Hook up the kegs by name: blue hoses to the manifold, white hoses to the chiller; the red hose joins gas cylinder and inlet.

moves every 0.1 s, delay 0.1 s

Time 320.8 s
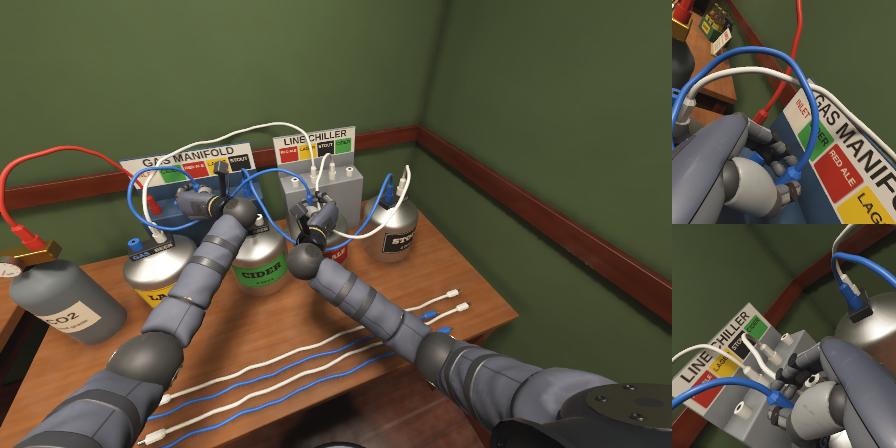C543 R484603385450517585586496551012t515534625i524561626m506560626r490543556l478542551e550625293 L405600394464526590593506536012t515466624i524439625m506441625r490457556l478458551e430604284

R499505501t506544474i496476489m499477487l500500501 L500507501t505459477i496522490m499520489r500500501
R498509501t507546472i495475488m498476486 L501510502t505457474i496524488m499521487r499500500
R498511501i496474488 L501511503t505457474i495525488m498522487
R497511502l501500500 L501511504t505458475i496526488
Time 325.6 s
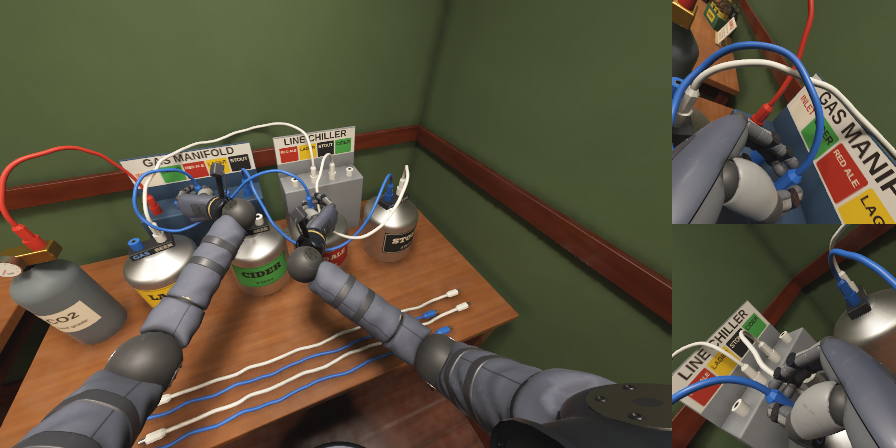C543 R483605385450516585586495551010t517536624i527560626m507561626r490543556l478542551e549626293 L405601394465524591593500536016t515471624i524441626m507441625r490460566l478461560e430604284

Lt503470488i497512494m499510494r500500497
Lt504467486i497516493m499514493r500500497l501500497
Li497517493r500500497l501500497
L500502502t503475490i497514494m499511495r500500497
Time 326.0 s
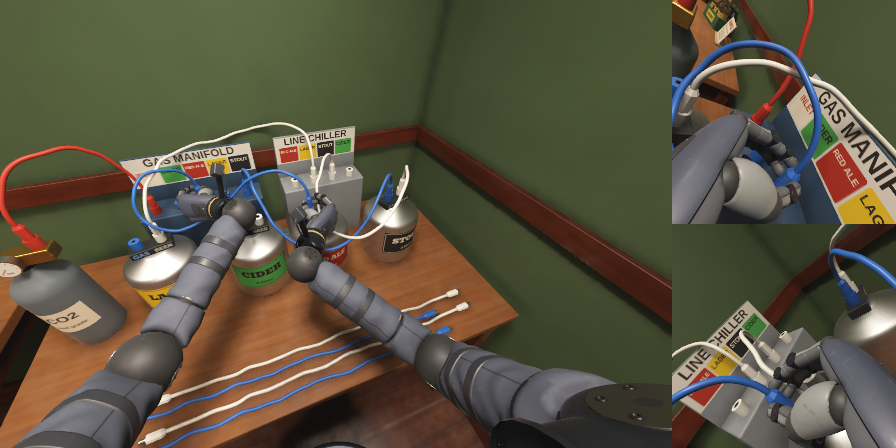C543 R483605385450516585586495551010t517535624i527560626m507561626r490543556l478542551e549626293 L405601394465524591593500536011t515467624i524441625m506441624r490460563l479461557e430604284

L500502503t502479492i498513495m499510496r500500497l500500498
Lt502477491i498514495r500499497l500500498
L500502503t503474489i497515494m500512494l500500498
Lt503471487i496517493m500514493r500499498l500499498
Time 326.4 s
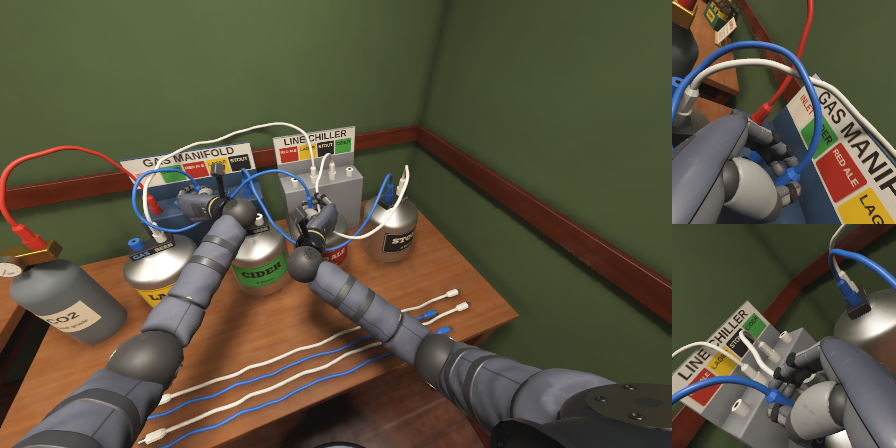C543 R483605385450516585586495551010t517536624i527560626m507561626r490543556l478542551e549626293 L405601394465524591593500536011t515467624i524441625m506441625r490460559l479460554e430604284

Lt504469486m499515493r500499498l500499498
hold
R498506502499500501500t506548469i492473487m497474485 L500503503t506459478i496523489m498520490r500499499l500499499
R499505501500500502500m497473485 L501506504499500501500t507456473i495526487m499522487r499499499l500499499
R499506501500499502500 L502509505498500502500t507456473r499499499
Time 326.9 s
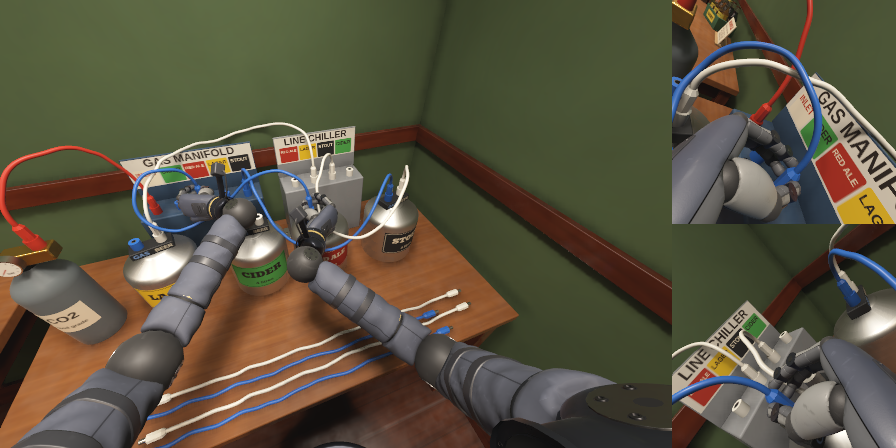C543 R483605385450516585586496551010t516536624i526560626m507561626r490543556l478542551e549626293 L405601395465524591593500536011t515466624i523441625m506441624r490458557l478459552e430604284

R498509502i493472487 L502512506i496527486r500499499
R497512503 L501514506m499523487
R496514503 L501516506
R496514503498500500500 L501516507
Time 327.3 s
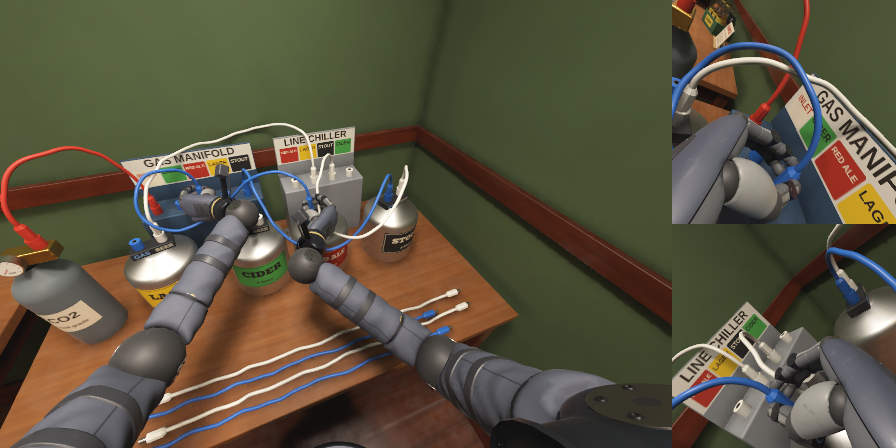C542 R483605386449513585586497551010t516536624i525561626m507561626r490543556l478542551e549626294 L405602396464524590593503536010t516465623i524440626m506440624r490457556l478458551e431603286

R496514504 L501516507t506457473i495527487
hold
hold
R496512504497499499500 L501515506500501499500
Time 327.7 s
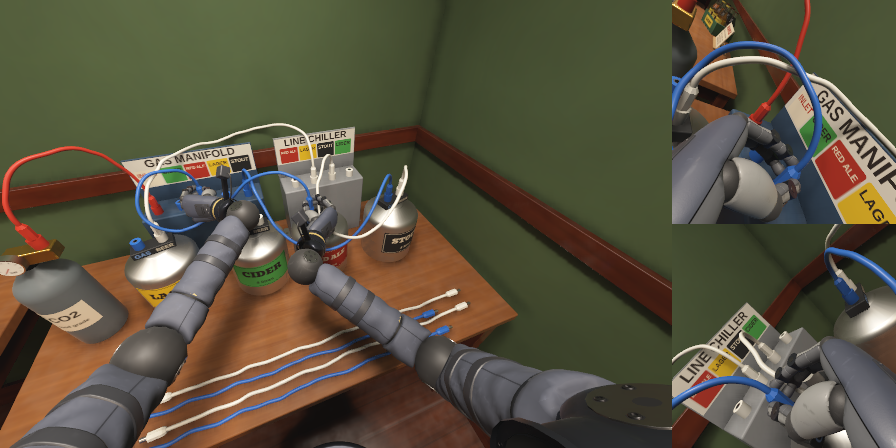C542 R483605386450512586586496551010t517537624i525562627m507562626r490543556l478542551e549626294 L405602396464523590593503536010t516464623i524440626m506440624r490457556l478458551e431603287

R496512504496499498500e501499502 L501515505502501500500
R495515505 L501518506
R495518505 L501520507
R495520505 L501522508
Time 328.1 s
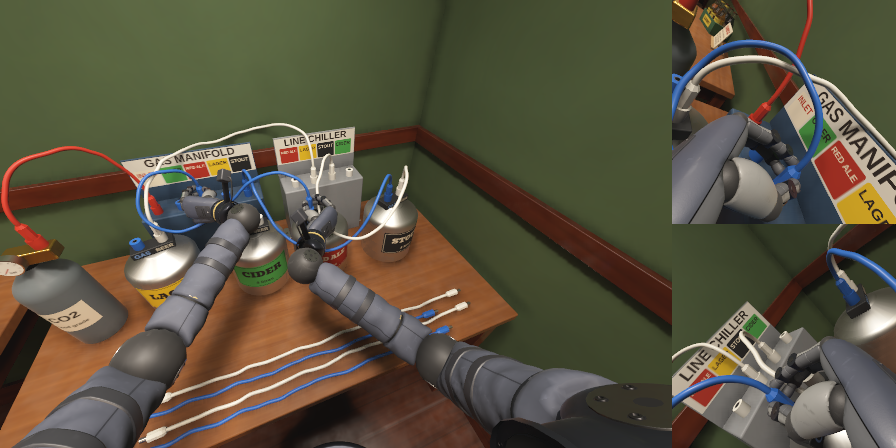C542 R483605386450514585586496551010t517537624i525562627m507562626r490543556l478542551e549626295 L405603396464520591593503536010t516464623i525440626m506440624r490457556l478458551e431604286

R495520506 L500520508
R495520506 L500522508
hold
R495520507 L500522508
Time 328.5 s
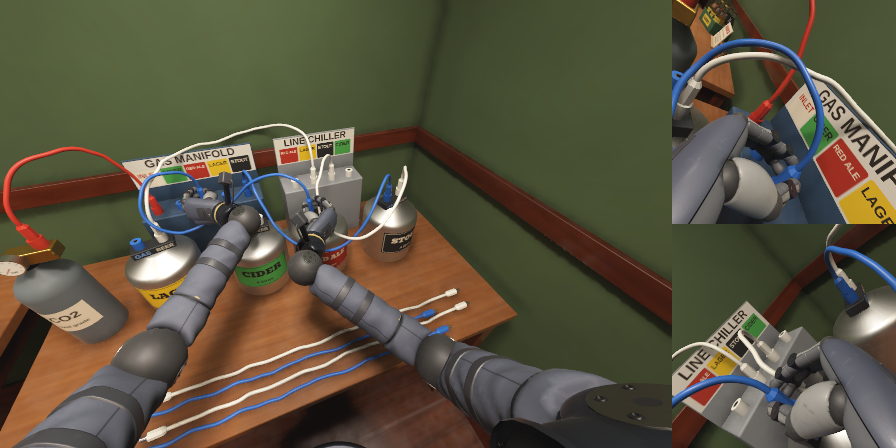C542 R483606387450513586586495551010t517537624i525562627m508562626r490543556l478542551e549626295 L405604397464519591593504536010t516464623i525440626m506439624r490457556l478458551e431604287

hold
hold
R497509504 L500511505
R499500501 L499502502
R499496501 L499498502
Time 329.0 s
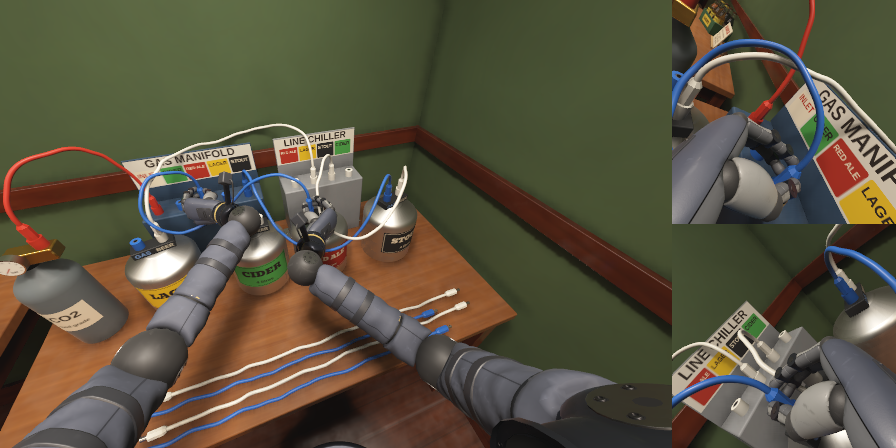C542 R483606387450513585586495551010t517537624i525562627m508562627r490543556l478542551e549626295 L405604397464519591593504536010t517464623i525439626m506440624r490457556l478458551e431604287

R499494500499500500500 L500496502
Rt508548469i494470486 L500496502
L500497502501500500500
hold
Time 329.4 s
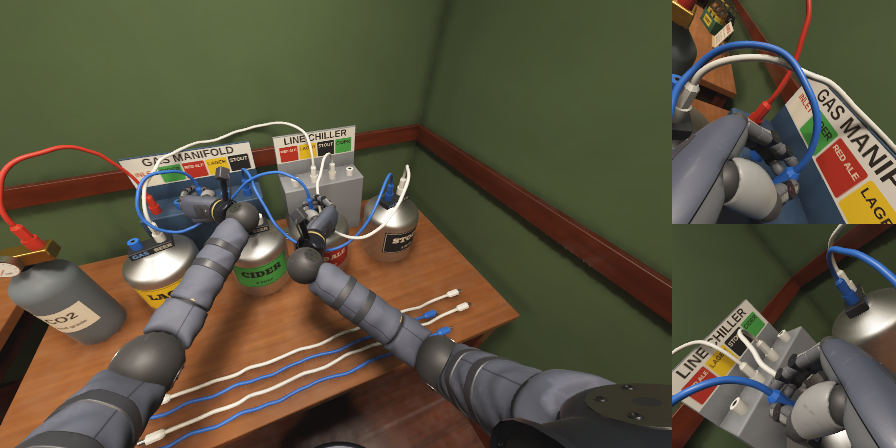C543 R483605384450517585586496551010t514537624i524561626m507562627r490543556l478542551e550626292 L406602394464522591593503536010t514464623i524441626m505440624r490457556l478458551e431605283

Rm498471483
Rt509548470 L500497501t506466482i496520491m500518491
R500496499t507537480i496479490m499479488r500499501l501499501 Lt502487496i499507498m500507498
R500495499t504513494i498494496m500493495r500498506l501498505 L500495500t500501500i501500500m499500500
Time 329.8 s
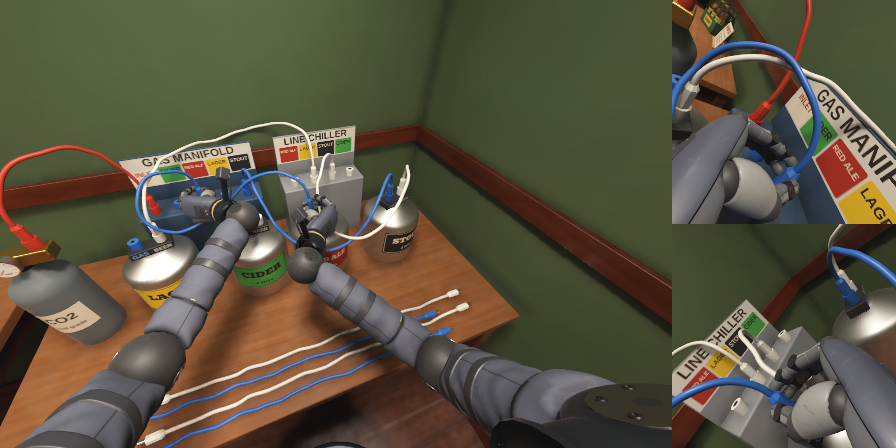C543 R483605384450516585586496551010t513536624i524560626m505561627r490543556l478542551e550626292 L406603394464522591593503536010t514465623i523440626m506440624r490457556l478458551e431605283

R501493497500499499500t503494500i500505499m503503498r500499506l500499505e505498504 L501491498500502500500t500502500i501498500m499498500
R504488494499497497500t505492500i499508500m505505499r500499504l500499504 L501486495498504500500t501502500i500497500m500497500
R510480492497495493500t504491501i500508501r500500502 L500477488494507500500t501503500i500495500m500497500e482505491
R516474490495493490500t501495501i499504501r500500502l500500502 L498468482491509500500t500505501i500495500m501495500r500502504l501502502e475505488
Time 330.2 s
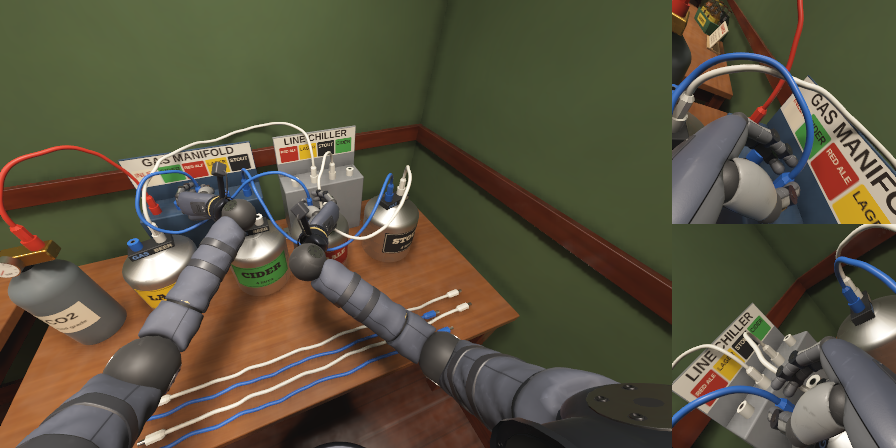C543 R484600382448519583584494554020t515530624i524565625m506565625r490541562l478540557e551625293 L406598393468525591595504532016t514468623i524438626m505437625r490457556l478458551e429605282

R521470490494491489500i499500500r500500502l500500502 L496464477489511501500t500504501m501498500r500501504l501502505e472503487
R525470490494490488500t499501500i500499500r500500502 L495464475489512501500m501500500r500502507l500501504e468498488
R528472490495490488500m500499500 L494466473489512502500i500500499l500501503e468495489
R531476489495490488500r500499501 L493468471488512502500r500500504l500500502e471494489
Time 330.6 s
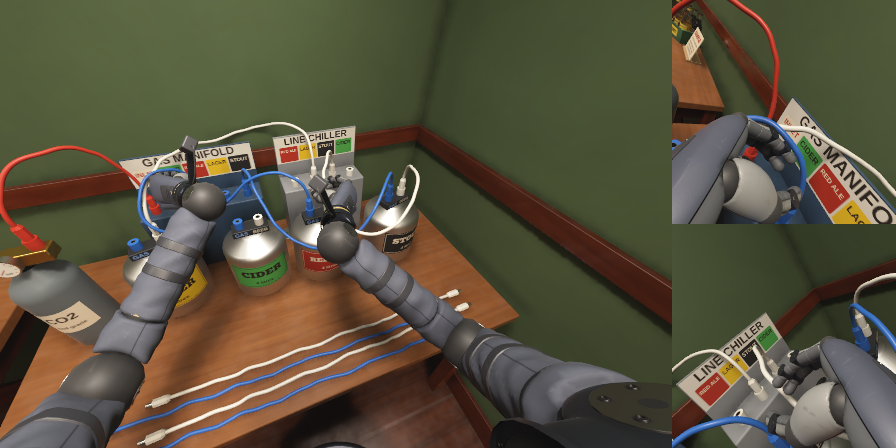C543 R494588378441534573574485566024t515527624i523566625m507566625r490541565l478540559e562621298 L405584383483539590599508515023t514472624i524434626m506434625r490460562l478460555e417606277

R534480488495491488500r500499501l501499501 L492475469487513503500r500500502e472494487
R535484487494491487500 L491481468487513503500r500500502l501500502e472494485
R537488487494491487500 L491489467487512503500r500500502e473495483
R538491486495491488500 L492495466487512504500l500500502
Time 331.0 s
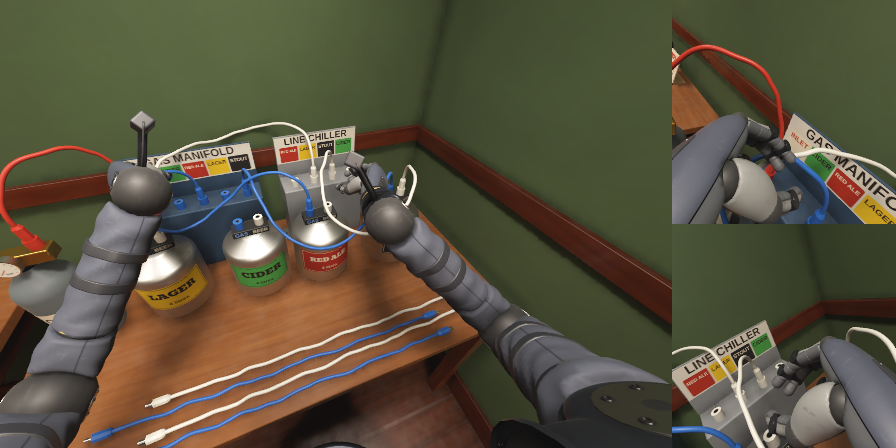C543 R507581373440549563562479576023t515528624i524566626m507565625r490540566l479539560e579614302 L402575371496554584599513496023t514472624i524434625m506434625r490460565l478461557e404604271

R539496485495491488500 L493502465487512505500
R540500485495491488500 L494506465488511505500l500500501e475498475
R540504485496491489500 L494513465488511505500e472495470
R539507484496492489500 L495518465488511505500e474496467
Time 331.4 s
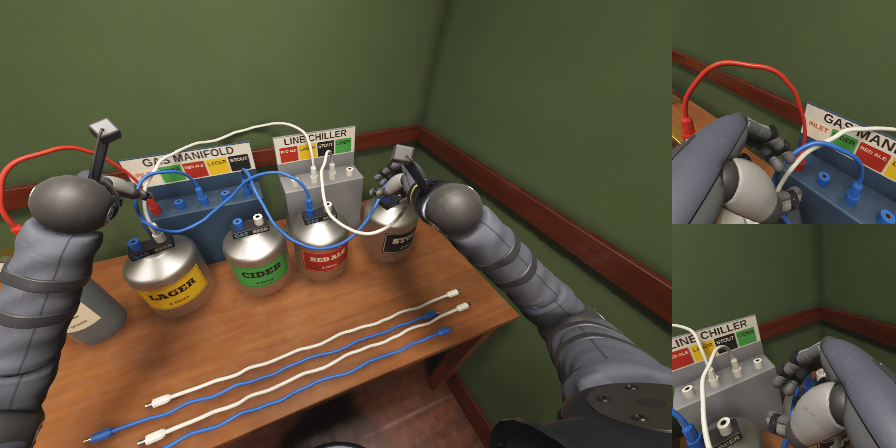C543 R526579365443566549545474586023t515528624i524566626m507565625r490540566l479539560e600604298 L400576353507570571595518474023t514472624i524434625m506434625r490460566l478461559e393602261

R539510484495492488500 L496522465488511505500
R539513485495492488500 L497525466488510506500
R537516485496492489500e530483456 L498528467488510506500
R536519486497492489500e515502457 L499530468489510506500
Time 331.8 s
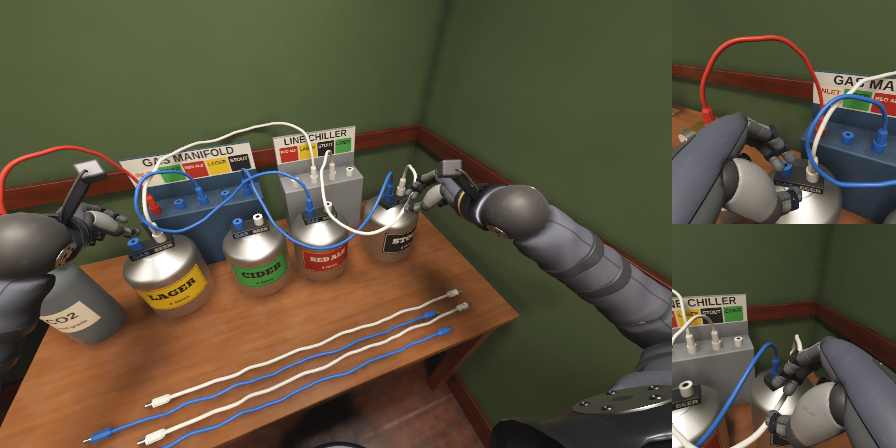C543 R544585358451578538529473592023t515528624i524566626m507565625r490540566l479539560e622590282 L398587337510583556588519456023t514472624i524434625m506434625r490460566l479461559e384602246

R536522487497493488500e508510458 L499532469490509507500
R536525488496493488500 L500533469490509507500
R535528489496493489500 L502534469489509507500e493498463
R534530490497493489500 L503535470489509507500e494497464
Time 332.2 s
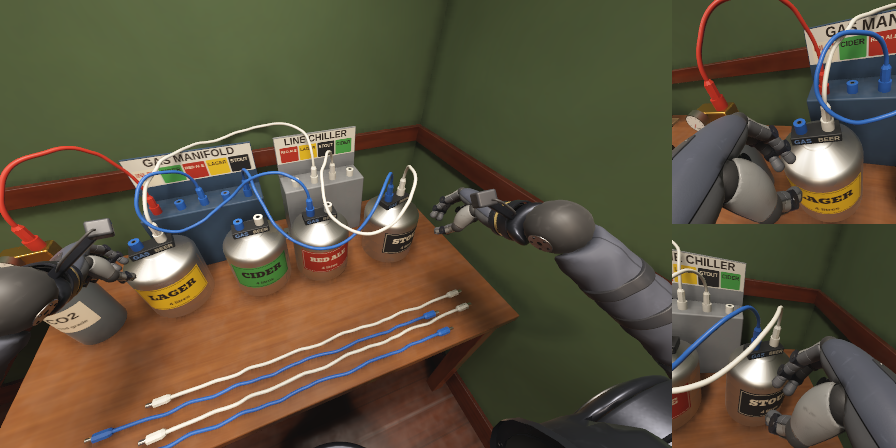C543 R560595352461587529514475596023t515528624i524566626m507565625r490540566l479539560e627593264 L398601323508591540578519441023t514472624i524434625m506434625r490460566l479461559e378601228

R531532492497493488500 L503536471490509507500e494493464
R529534493497494488500 L503536471491509507500
R527535495497494488500 L504536472490509508500
R525537496497493488500 L506535472490509509500
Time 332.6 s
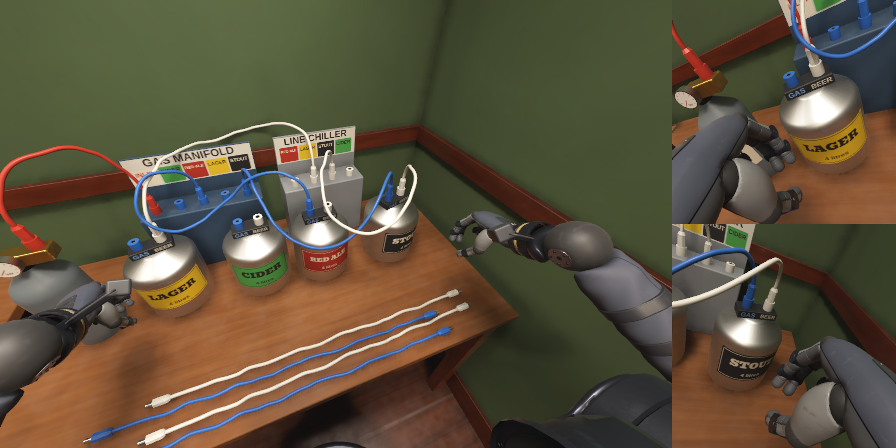C543 R573610348474594521500478598023t515528624i524566626m507565625r490540566l479539560e626596250 L400617309502597526567518428023t514472624i524434625m506434625r490460566l479461559e376598213

R523540498497493488500 L507535473490509509500
R520542500497493489500 L507535473490510509500
R517542502497493489500 L507534474490510509500
R515542503498493488500 L508533475490510509500
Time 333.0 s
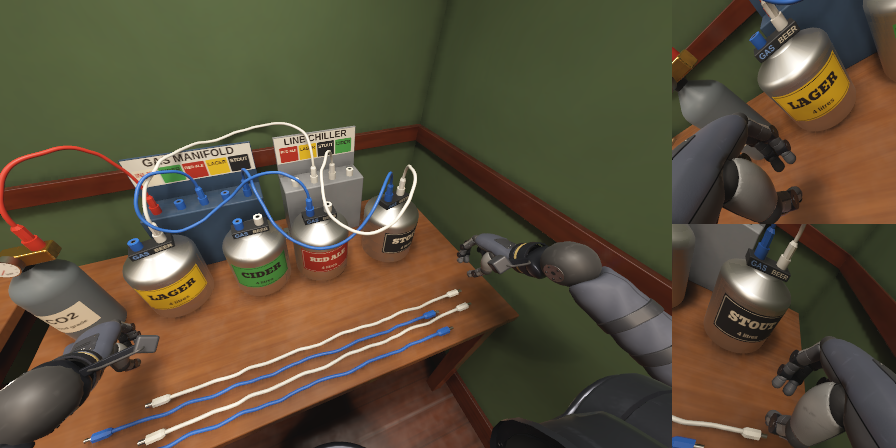C543 R584627348488598515486484598023t515528624i524566626m507565625r490540566l479539560e627595245 L402633296491599511553514416023t514472624i524434625m506434625r490460566l479461559e375594203

R512543505498493488500e503494509 L508532478491510510500
R508543506498493488500 L508530480491509510500
R505537506498494489500 L507529483493506507500
R502530505498495491500 L505527487496504504500
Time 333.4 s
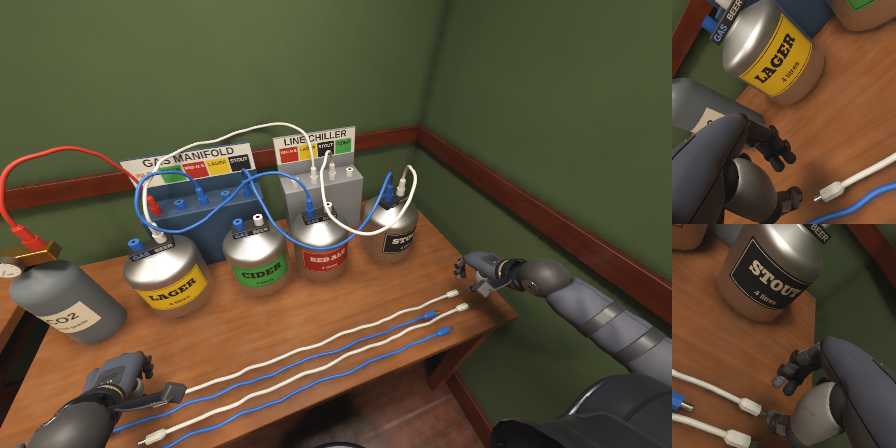C543 R589647350505599511473491596023t515528624i524566626m507565625r490540566l479539560e628593248 L405647286478597500539509408023t514472624i524434625m506434625r490460566l479461559e376595199

R500520502499496494500 L503521492
R500511500500498496500 L502513497
R500505500500499498500 L500506499500500500500
L500502500
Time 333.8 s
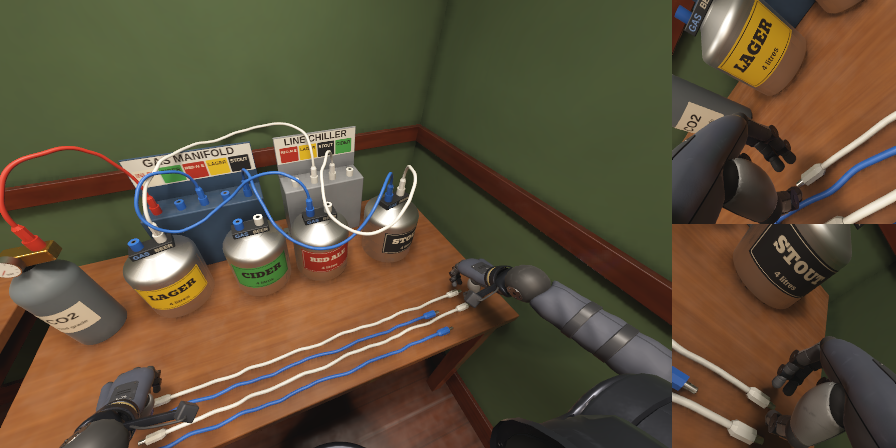C543 R590654350513599510468495594023t515528624i524566626m507565625r490540566l479539560e627594252 L406654284475597498537508407023t514472624i524434625m506434625r490460566l479461559e379598197

hold
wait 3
L500499499
hold
L500499499
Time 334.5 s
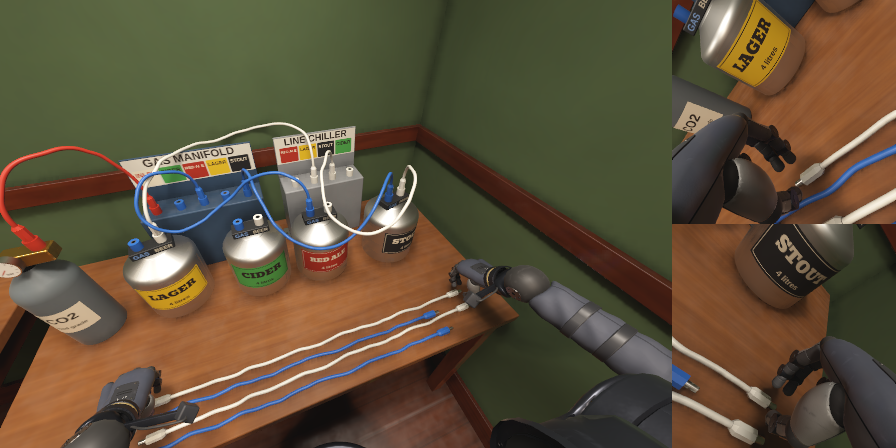C543 R590654350513599510467495594023t515528624i524566626m507565625r490540566l479539560e627595252 L406655283475597498537508407023t514472624i524434625m506434625r490460566l479461559e379598197

hold
hold
hold
R499504504 L499504504500501500500e499501504
R497509508 L498509508500502500500
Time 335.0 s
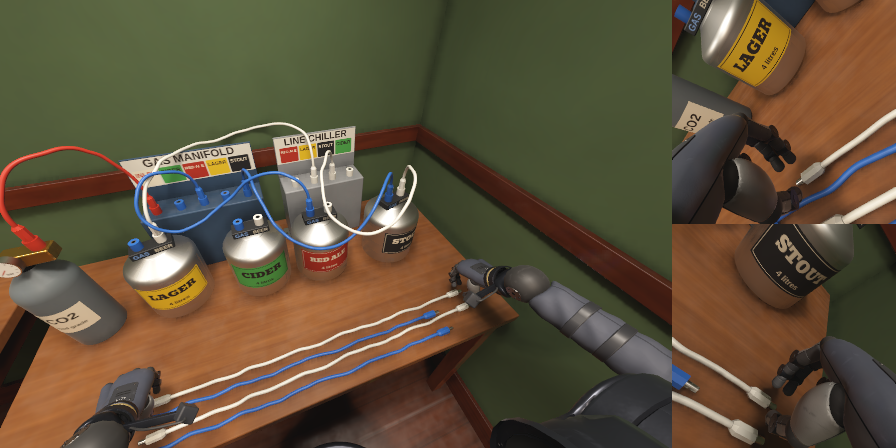C543 R590654350513599510467495594023t515528624i524566626m507565625r490540566l479539560e627595252 L406655283475597498537508407023t514472624i524434625m506434625r490460566l479461559e379598197

R496517510500499500500 L497516511500503500500
R497522509500498500500 L497521511500503500500
R498520506 L498519506500502500500
R499515503 L500515502500502500500
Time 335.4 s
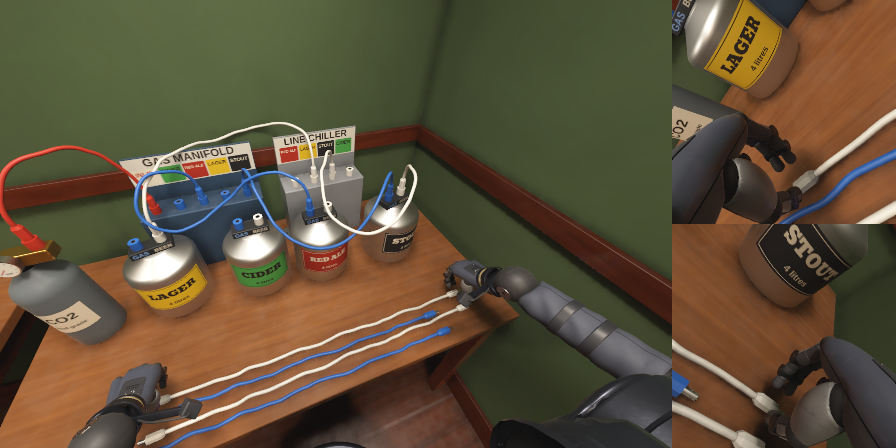C543 R588660354513599510466495594023t515528624i524566626m507565625r490540566l479539560e625598256 L405659287475597499533508406023t514472624i524434625m506434625r490460566l479461559e380600199

R500511501 L500512500
R500509499 L500510500
R500506500 L500507500
R500504500 L500504500
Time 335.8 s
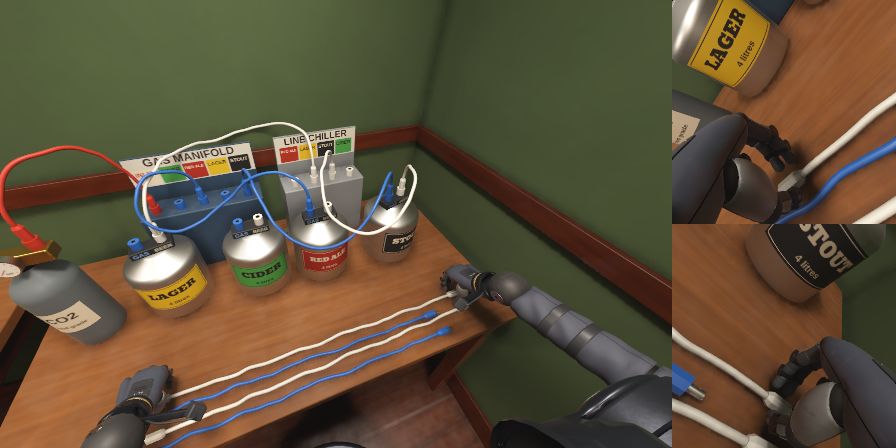C543 R588667355513599510466495594023t515528624i524566626m507565625r490540566l479539560e623601257 L405666288475597499531507405023t514472624i524434625m506434625r490460566l479461559e381603199

R500502500
Lt501500500
hold
hold
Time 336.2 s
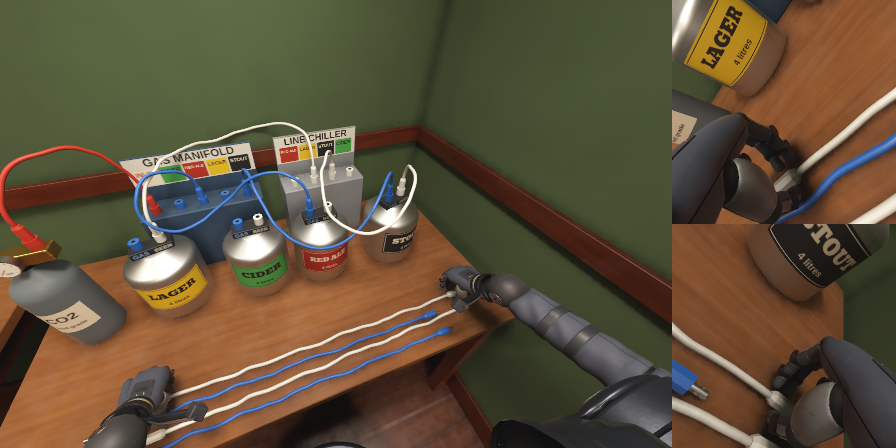C543 R588668355513599510466495594023t515528624i524566626m507565625r490540566l479539560e622602257 L405667288475597499531507405023t514472624i524434625m506434625r490460566l479461559e382603199

Rt500504500i500494500m500495500 Lt501495500i500504500m500504500
hold
Rt500505500i500494500m500495500 Li500504500m500505500
Rt500502500i500494500m500495500 Lt500496500i500504500m500505500
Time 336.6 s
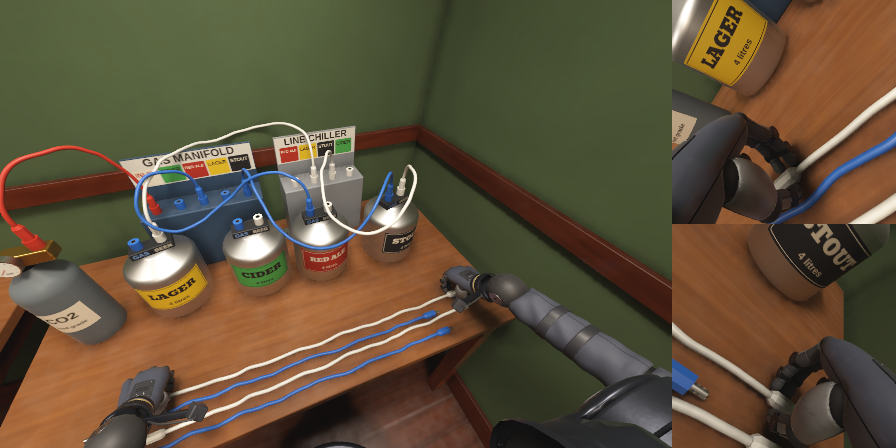C543 R588668355513599510466495594017t515530624i524562626m507562625r490540566l479539560e622602257 L405667288475597499531507405017t515469624i524437625m506437625r490460566l479461559e382603199

Rt501504499i499497499m499499499 Lt500501500i500504500m500499500
Rt501512497i499495498m499496498r500500498l500501498 Lt500499500i499500500m500501500
Rt502520493i498492496m499493496r500500497l501500497 L500501500t501491497i499502499m500504498r500500499l500500499
Rt502521493i498491497r500500497l501500497 Lt502483495i498506498m500508497r500500497l501500497
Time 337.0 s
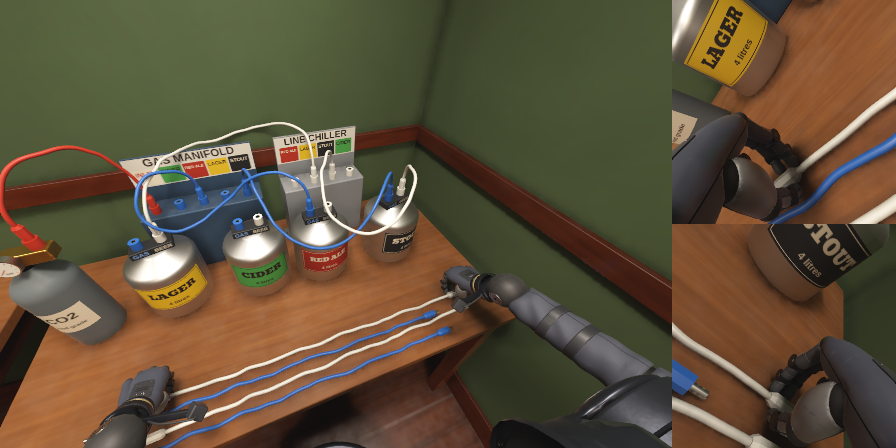C543 R588668355513599510466495594014t515531625i524560626m506560625r490540566l479539559e622602257 L405667288475597499531508405016t515469625i524439625m506438625r490460566l479461559e382603199

Ri498489496m500491496r500500497l501500497 Lt502482494i499507497m500508496
Rr500500497 Li499508497m499509496r500500497l501499497
Rr500500497l500500498 Lr500500497
Rr500500497l500500498 Lm499508497l500500498
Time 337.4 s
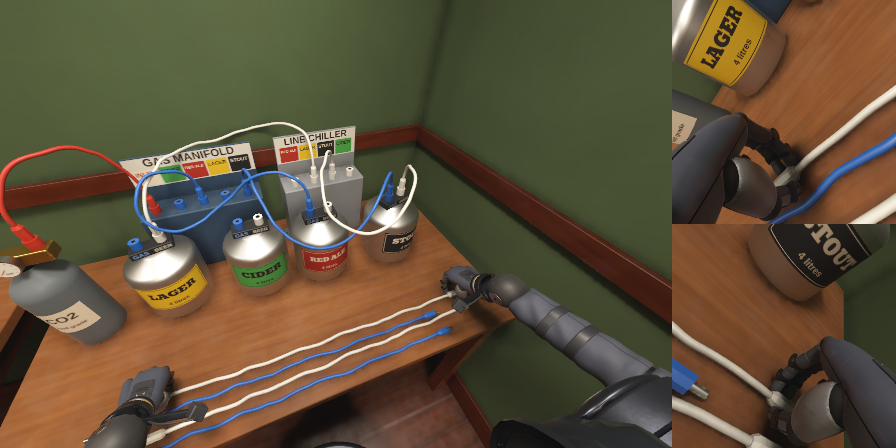C543 R588668355513599510466495594012t515532624i524560625m507560625r490540561l479539555e622602257 L405667288475597499531507405012t515466624i524439625m506440625r490460563l479461556e382603199

Lr500500497l500500498
Rr500501497l500501498
Lt501484495r500500497l500499498
R499497499t502522492i498488496m499490496 L500498500500499499500t501482494i498509497m500509496l500499498
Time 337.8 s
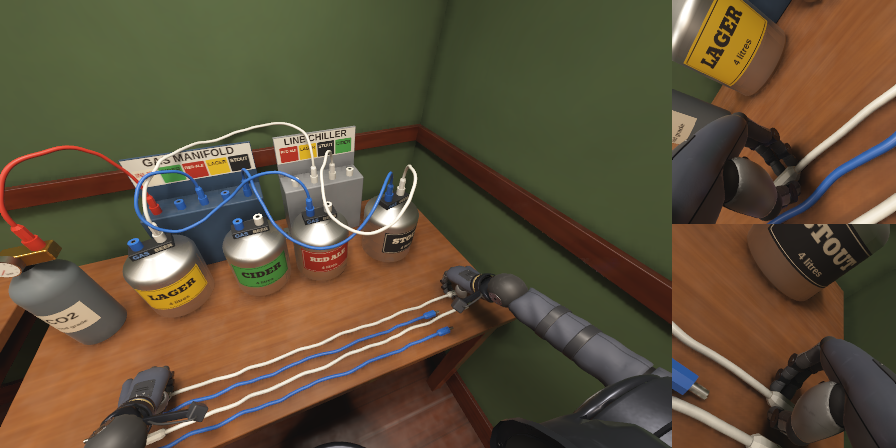C543 R588668355513599510466495594012t515532624i524560625m507560625r490540558l479540553e622602257 L405667288475597499531507405012t515466624i524439625m506440625r491460560l479460554e382603199

R498492498r499501499l500501499 L501494501501497498500r499499498
R497482497501500501500 L501486502502494495500l500499499
R494472496501501504500t502516495i498491497m500493497r500501499l500501499 L502476504503491492500l500499499
R492466495501502508500r500502499l500501499 L501467506503490490500r500499499e492491504
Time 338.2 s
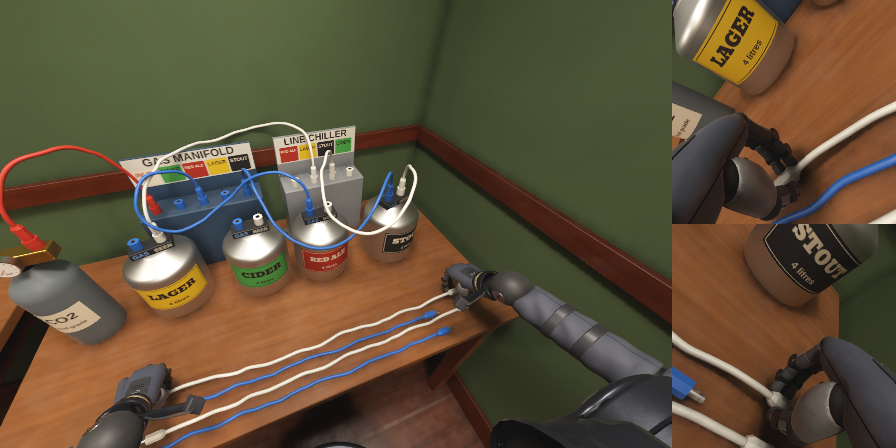C543 R587664354512599511466494594012t514532624i524559626m506559625r490541557l478541551e623600256 L405665288479598500536507407012t515466624i523439625m506440625r490459557l478459552e381603198

R490463495502502511500 L500462508503489489500e491489506
R489463496502503512500 L500459510504489489500e492490507
R487464497502504513500 L500457512505489489500r500499499
R486465498502504514500 L499457513505490489500
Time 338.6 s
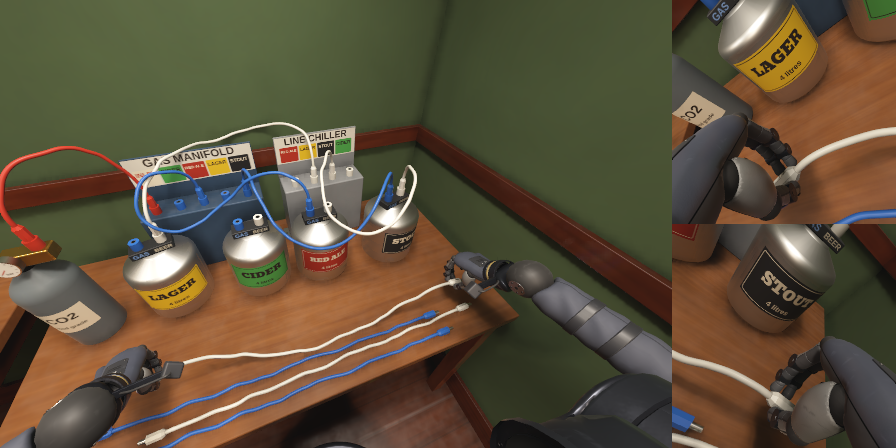C543 R582646352496599513472486595013t514532624i523559626m507559625r490543556l478542551e627595252 L407646293496600504554505416012t515466624i523439625m506440625r490458556l478458551e378599201

R485465499502504513500 L499457514505490489500
R484466500502505512500 L500457515506491489500
R482466500503505513500 L501457516506492489500
R481467501503505513500 L502458518507492490500
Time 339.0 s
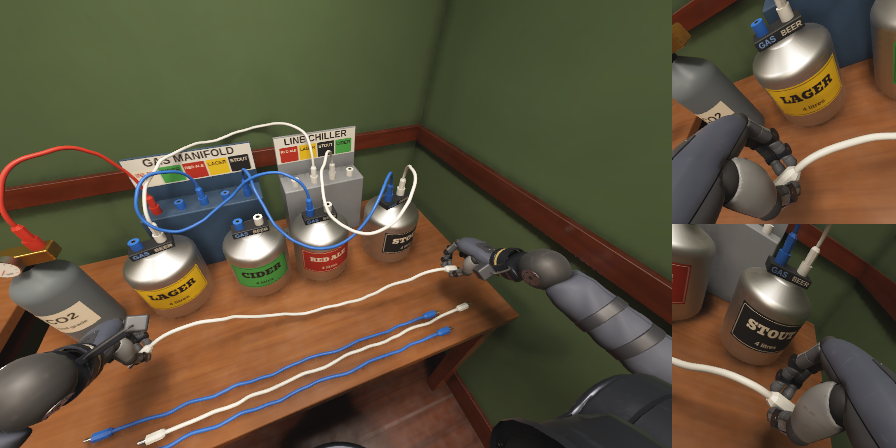C543 R575633352480596517480479596013t514532624i523559626m507559625r490543556l478542551e626596249 L407630298510599512565502424012t515466624i523439625m506440625r490457556l478458551e376597205

R480468502503505512500 L503458519507492490500e500505525
R480468502502505512500 L504459520508492490500
R479469503502506512500 L505461522508493490500
R477470503503506513500 L506462523509494490500
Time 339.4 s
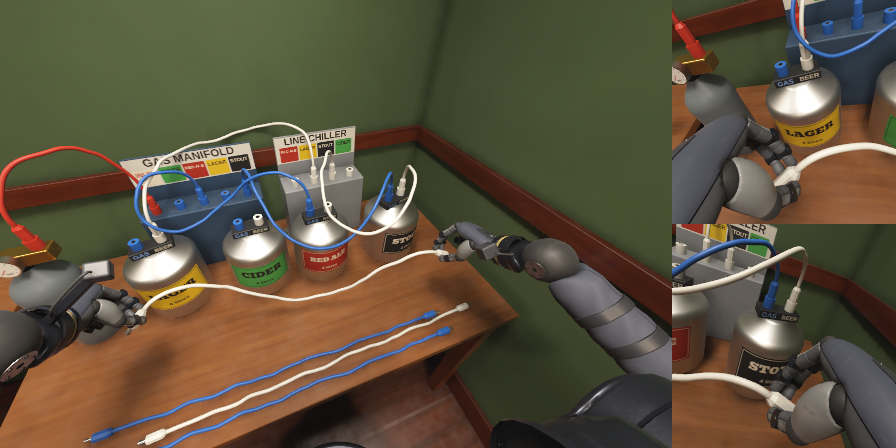C543 R565616353462589524494472596013t514532624i523559626m507559625r490543556l478542551e624600250 L409609308524593526574499433012t515466624i523439625m506440625r490457556l478458551e376600216

R476470503503506513500 L507463525510494490500
R476471504503506512500 L509465526510494490500
R475472505503506511500e488513520 L511466528510495491500
R474473506503507512500e486514522 L512468530511495491500
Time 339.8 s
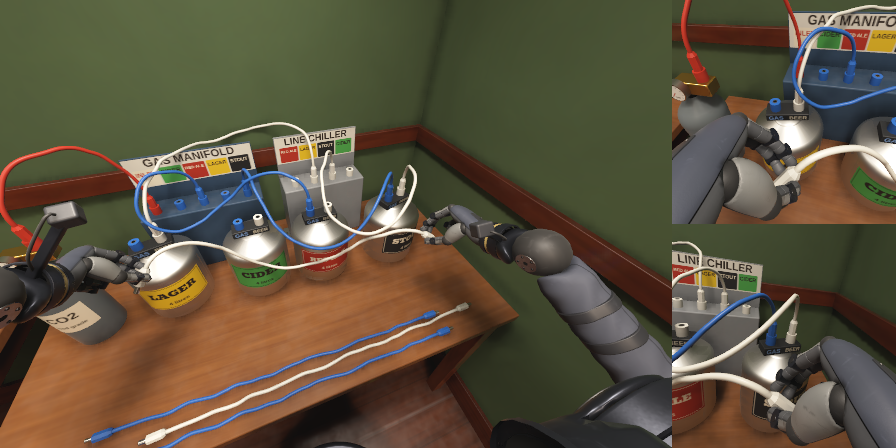C543 R554603355449580532509468594013t514532624i523559626m507559625r490543556l478542551e619607255 L413593320535584542580497440012t515466624i523439625m506440625r490457556l478458551e380603231

R473474507503507512500e481516525 L513471531512495491500
R473475507503507511500 L514473532512496492500
R472476507502507511500 L515475533512496492500
R470477508502508511500 L516478535513496492500
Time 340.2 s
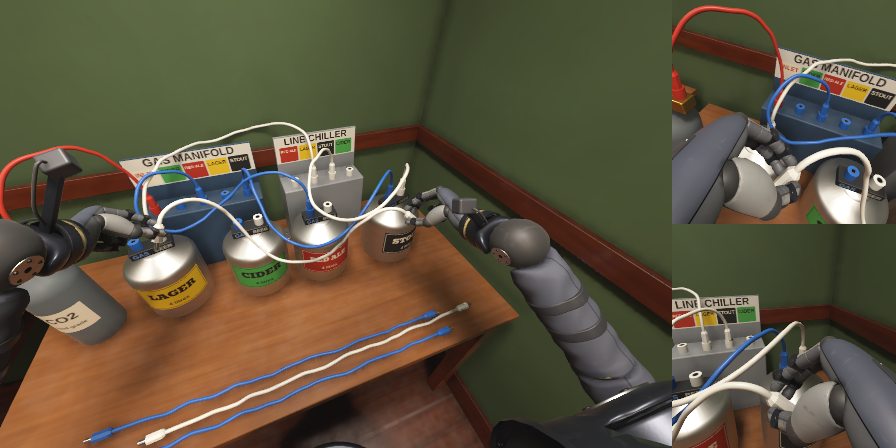C543 R542591358440569541525467591013t514532624i523559626m507559625r490543556l478542551e611613266 L419579335541571557583496445012t515466624i523439625m506440625r490457556l478458551e386604247

R470478509503508511500 L517481537514497493500t501481493m499510496
R469480510503508511500 L518484538514498494500t501480493i499510497
R468482510502508511500 L518487538513498494500t501479492e521504521
R467484511502508511500 L519490539513497494500e522505519
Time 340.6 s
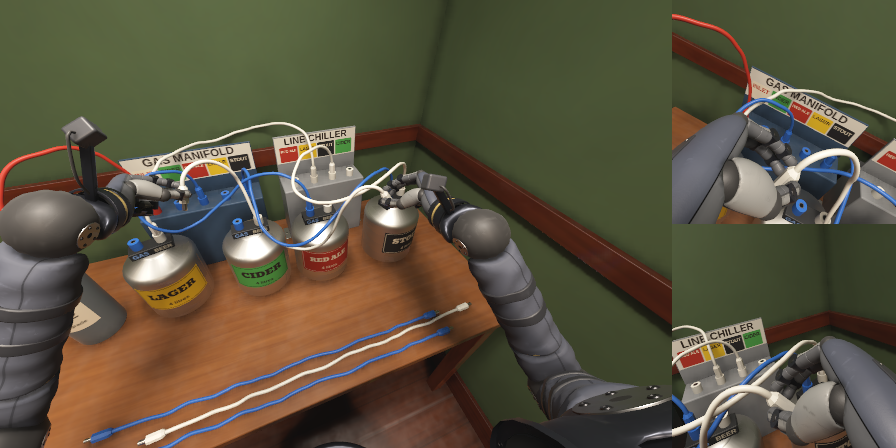C543 R528581363435556551541469586013t514532624i523559626m507559625r490543556l478542551e594621280 L427571352545553571585498447012t515466624i524439625m505440625r490457556l478458551e395606259

R467487513503509511500 L520493541514497494500
R466490514503509510500 L520496542514498495500
R465493515502509510500 L520499542513499496500
R465497516502509511500e453504507 L520501543511499496500
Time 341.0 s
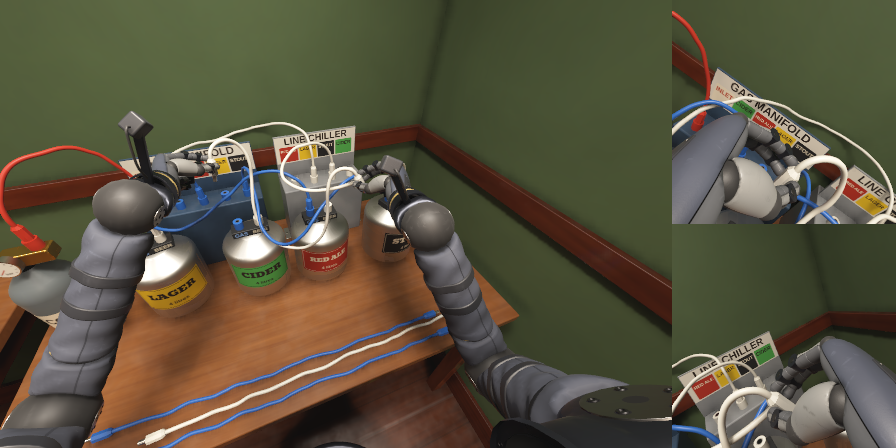C543 R515576368434545560555473579013t514532624i523559626m507560625r490543556l478542551e572626289 L434567368546537581587501450012t514466624i524440625m505440625r490457556l478458551e406608268

R466501517502509511500e465500507 L521504544507499497500e519492520
R468506519502510510500e477496510 L521506544504499499500e506479522
R470511521502510510500e485493511 L519509544e500471523
R476517522502509510500e492493511 L517513544m500511495e506473523
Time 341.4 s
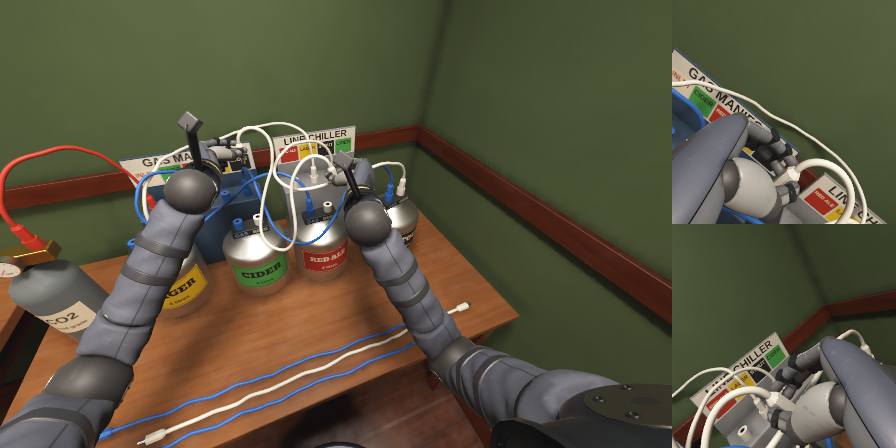C543 R500576376438534571569481570013t514532624i523559626m507560625r490543556l478542551e556626293 L444568388546526585587503451012t514466624i524440625m505440625r490457556l478458551e414605277

R486521523502509510500e499494510 L516516544e519481523
R502523521502510510500e508495508 L517521542e528487520
R519521517502510510500e512499500 L516525540e531488518
R528517512501508508500e513504494 L513527534e529490515
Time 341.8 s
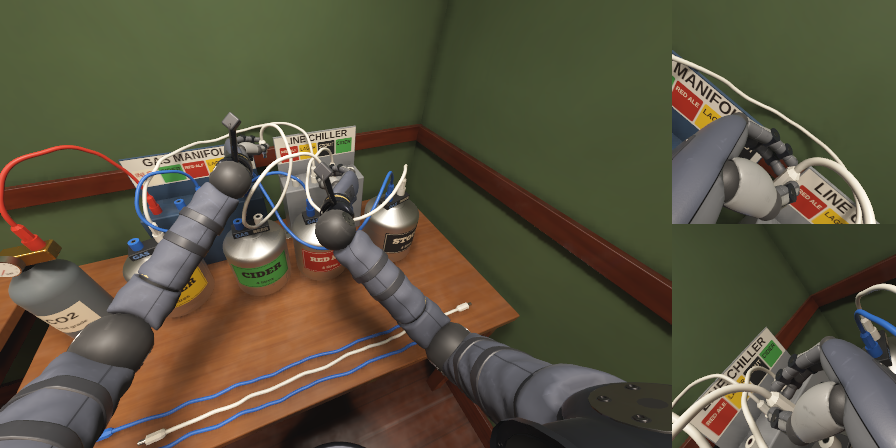C543 R495585387446521581582492557013t514532624i523559626m507560625r490543556l478542551e555623297 L452576409547525585587504451012t514466624i524440625m506440625r490457556l478458551e421596286

R528513508500505505500e516504493 L510528525e523492511
R523509505 L505526516t503478492i498510497m500512495e514493507
R515506503 L500519509e505495503
R507503502 L497512503e500498501
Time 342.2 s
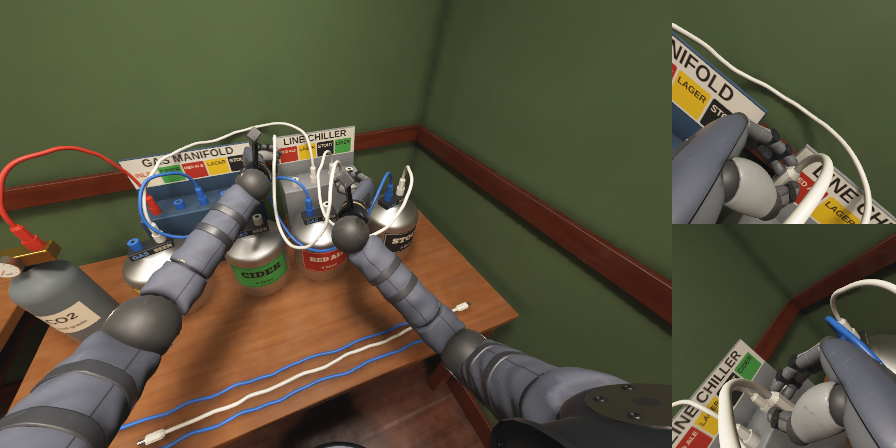C543 R506590391450517585586497551013t514532624i523559626m507560625r490543556l478542551e562624295 L457586419546525585587504451012t514466624i524440625m506439625r490457556l478458551e431591292

L496506500
R500500500
L496502500
hold
